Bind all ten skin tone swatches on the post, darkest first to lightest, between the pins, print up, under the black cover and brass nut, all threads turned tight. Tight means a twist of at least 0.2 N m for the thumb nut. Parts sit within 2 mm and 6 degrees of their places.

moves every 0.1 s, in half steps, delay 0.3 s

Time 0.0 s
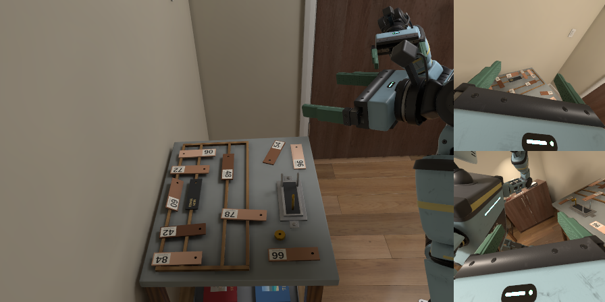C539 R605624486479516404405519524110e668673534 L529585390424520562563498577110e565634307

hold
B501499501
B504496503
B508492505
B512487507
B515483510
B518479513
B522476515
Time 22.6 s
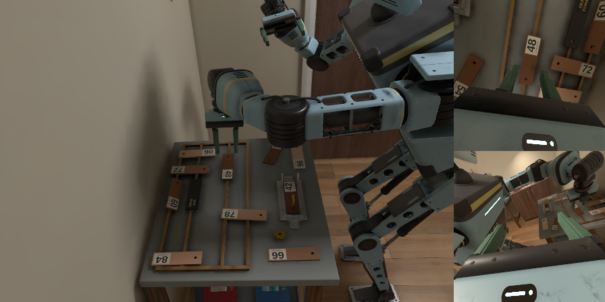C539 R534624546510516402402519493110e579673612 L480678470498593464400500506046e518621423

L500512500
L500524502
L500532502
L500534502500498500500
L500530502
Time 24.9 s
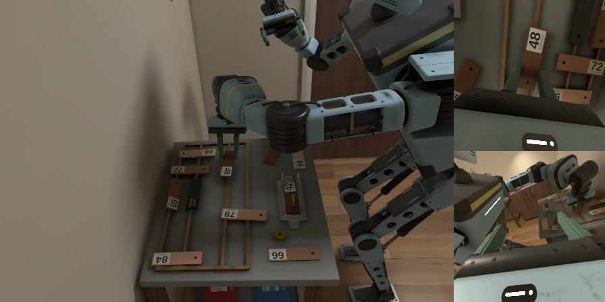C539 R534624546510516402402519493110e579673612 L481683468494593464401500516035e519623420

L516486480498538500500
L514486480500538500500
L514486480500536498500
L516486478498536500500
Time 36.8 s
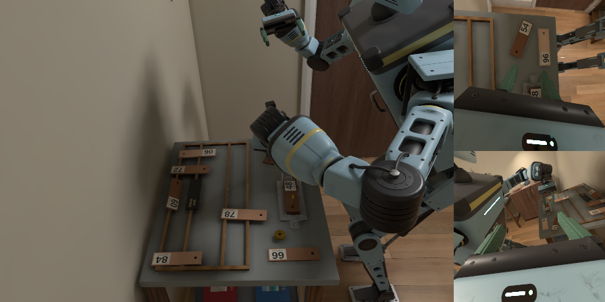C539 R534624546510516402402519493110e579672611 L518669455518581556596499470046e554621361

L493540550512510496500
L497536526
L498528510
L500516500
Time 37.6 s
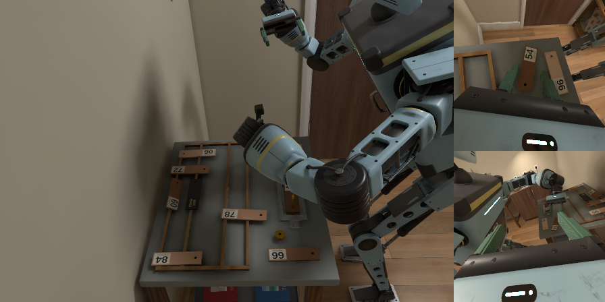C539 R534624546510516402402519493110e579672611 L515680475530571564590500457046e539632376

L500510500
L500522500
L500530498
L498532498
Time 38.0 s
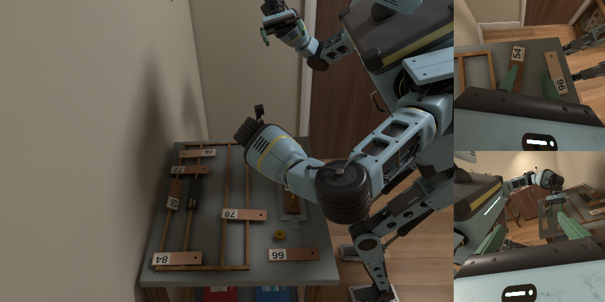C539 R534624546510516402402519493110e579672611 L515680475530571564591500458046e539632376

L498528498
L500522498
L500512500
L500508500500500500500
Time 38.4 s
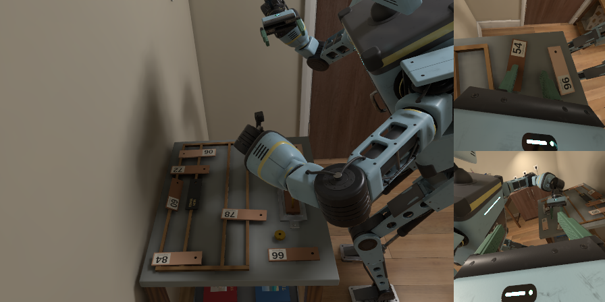C539 R534624546510516402402519493110e579672611 L515686475530571564591500458046e539635376

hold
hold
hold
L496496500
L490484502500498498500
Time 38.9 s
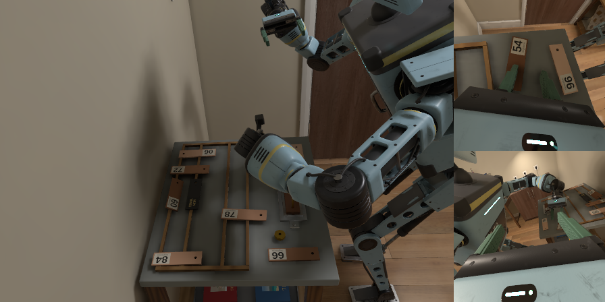C539 R534624546510516402402519493110e579672611 L514688475530570565590501457046e540636376

L476470507500496498500
L468466507502494500500e486482510
L472474507502494500500
L480484504
hold
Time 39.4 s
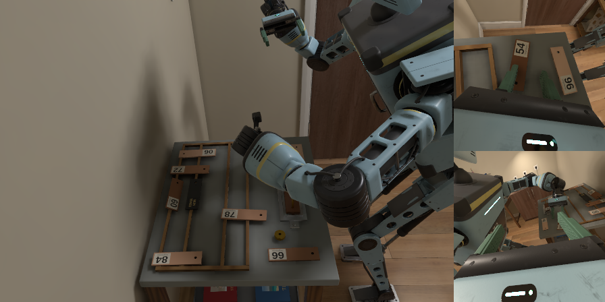C539 R534624546510516402402519493110e579672611 L512684475529570565591500459046e539635377

L496498500
L500500500
hold
hold
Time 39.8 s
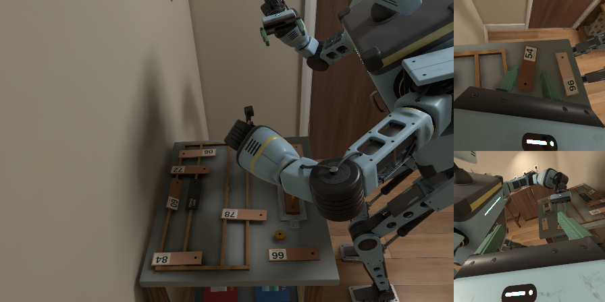C539 R534624546510516402402519493110e579673612 L507680476528570566592500461046e537633378

L500510500
L500520500
L500530500
L500532500
L500526500
L500518500500498500500
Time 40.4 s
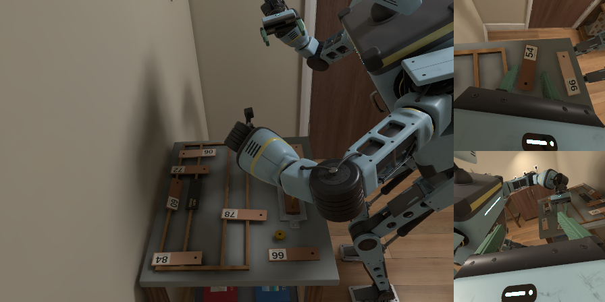C539 R534624546510516402402519493110e579673612 L507682476528569566592500461046e537634379

L498510500
hold
L500500500
hold
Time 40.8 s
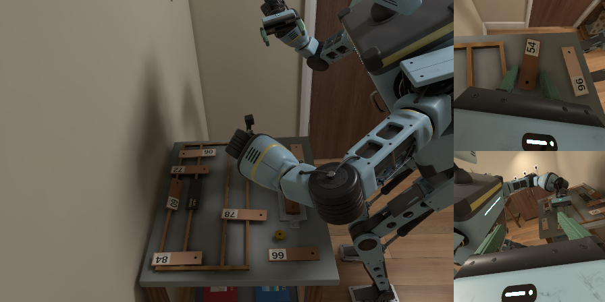C539 R534624546510516402402519493110e579673612 L507688476528569566592500462046e537637379

hold
L500500500500500500460
L500500500500500500460
L500500500500500500462
hold
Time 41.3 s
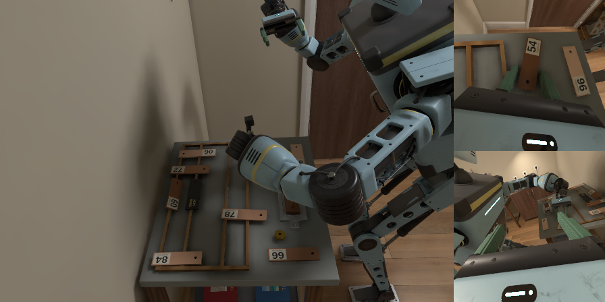C539 R534624546510516402402519493110e579673612 L507688476527569567593500462045e537637379

L500492498
L502478496
L506458482502498500500
L511444460502492498500
L517440436504488498500
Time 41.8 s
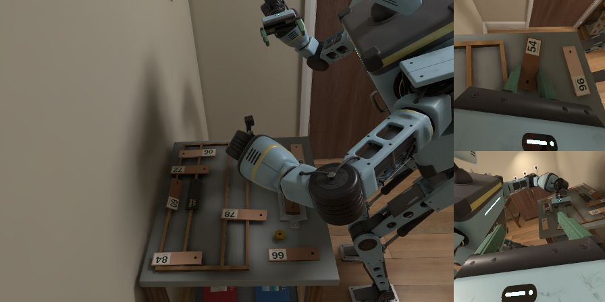C539 R534624546510516402402519493110e579673612 L507688476527569567592500462035e538637379

L522446420506486498500e567468431
L526454411506486498500e577466430
L526460409506486498500
L526468407506486498500
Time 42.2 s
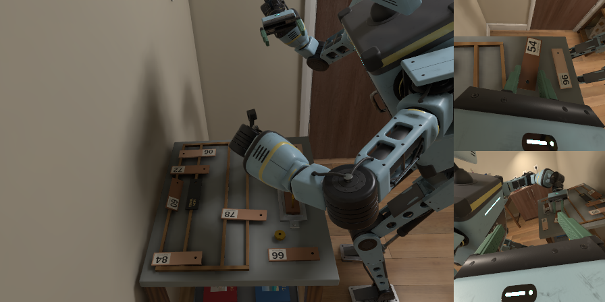C539 R534624546510516402402519493110e579673612 L509677468524568569594500467035e544632371

L526476405506484498500
L526484403506484498500
L526492405506484498500
L524500413506486498500
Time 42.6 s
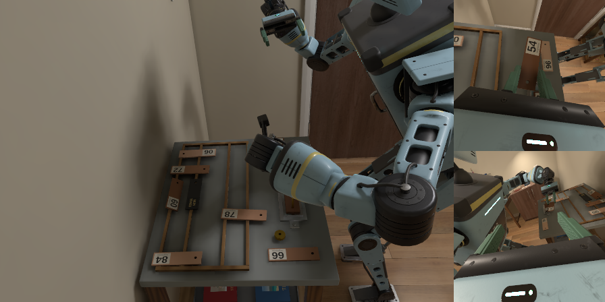C539 R534624546510516402402519493110e579673612 L515668449517565574597501478035e562626356

L520504428504488498500
L515508446504490500500
L509512466502494500500
L504514482
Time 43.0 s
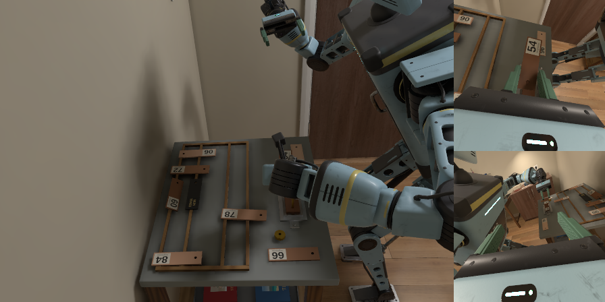C539 R534624546510516402402519493110e579673612 L520666429508561578599500490035e582622348

L502510494
hold
L500502500
hold
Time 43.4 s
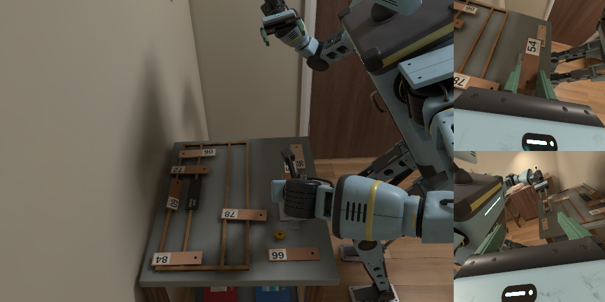C539 R534624546510516402402519493110e579673612 L522668420504560580600500494035e589620347

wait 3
L500500502
L500504502500498500500
L500506502498498500500
L500510502
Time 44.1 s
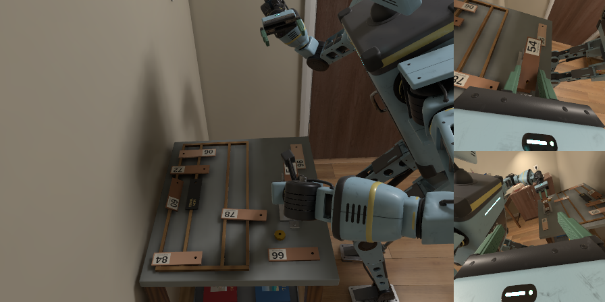C539 R534624546510516402402519493110e579673612 L523669420504560580600500494035e589620347

L500512500
L500512498
L500512498
L500512498
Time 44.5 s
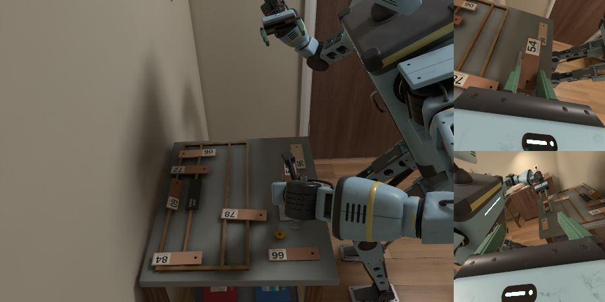C539 R534624546510516402402519493110e579673612 L523670421504561579600500495035e589620347

L500512498
L500512500496500500500
L500512502488500502500
L500512502484500502500
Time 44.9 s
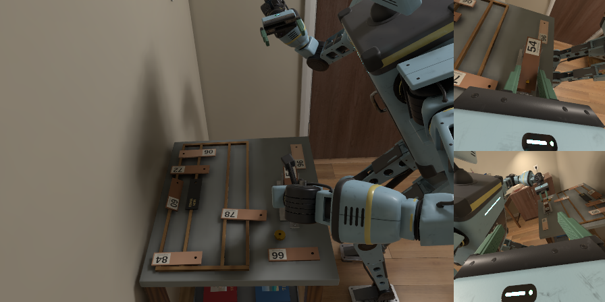C539 R534624546510516402402519493110e579673612 L523673420504561579600500495035e589621347

L500512502484500500500
L500512500488500500500
L500512500
L500512500
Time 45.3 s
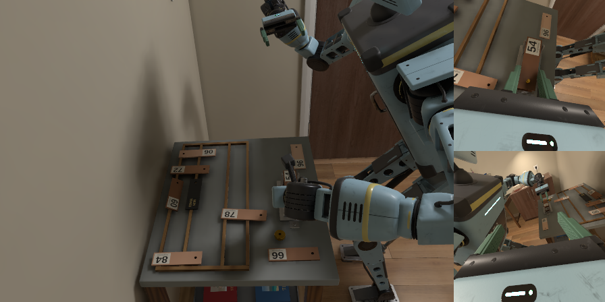C539 R534624546510516402402519493110e579673612 L523676421503566575600501495035e588621347

L500512500
L500512500
L500512500
L500512500
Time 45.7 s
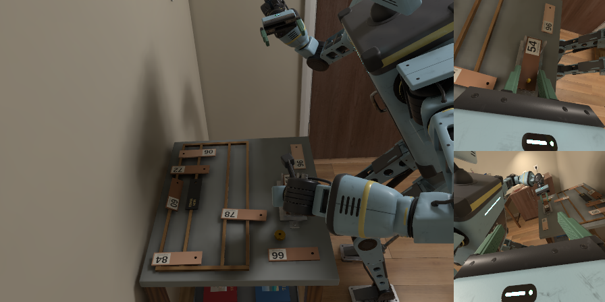C539 R534624546510516402402519493110e579673612 L523678421503570571600501495035e587622347

L500512500
L500510500
L500510500
L500510500
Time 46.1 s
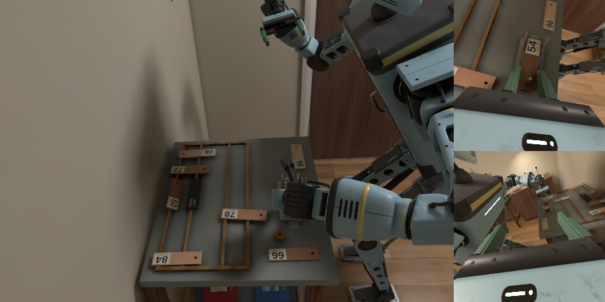C539 R534624546510516402402519493110e579673612 L523681421503570571600501495035e587622347

L500508500
L500500500
hold
hold
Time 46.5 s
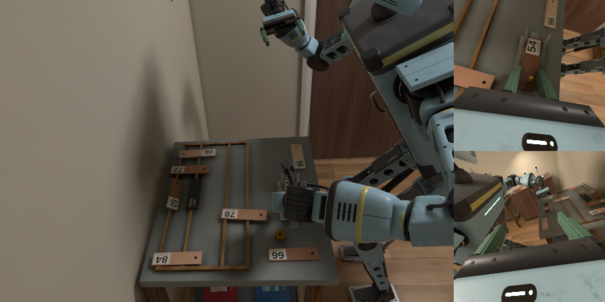C539 R534624546510516402402519493110e579673612 L523683421503570571600501495035e586623347

hold
hold
hold
L500500500500500500511
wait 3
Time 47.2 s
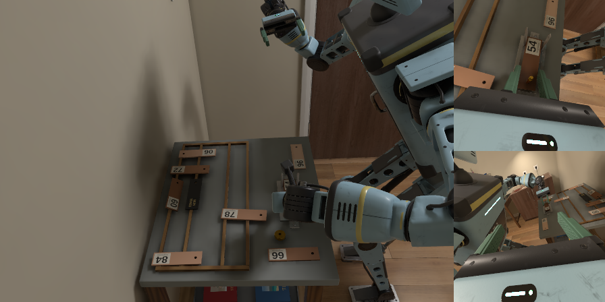C539 R534624546510516402402519493110e579673612 L522683421503570571600501495035e586623347

hold
L500490500
L498472500
L488456502498490500500
L474452507498476498500
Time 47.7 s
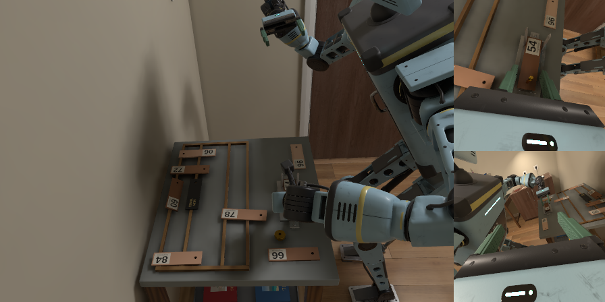C539 R534624546510516402402519493110e579673612 L523683421503570571600500495046e586623347

L464464511496468498500
L460484513496464498500
L458498513496462498500
L458502511496462498500
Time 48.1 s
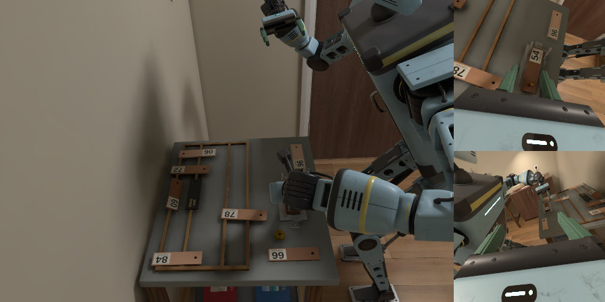C539 R534624546510516402402519493110e579673612 L519674422495571570600500507046e588621347

L458500511496462498500
L458500511498460498500
L460500511498460496500
L460502511496462496500
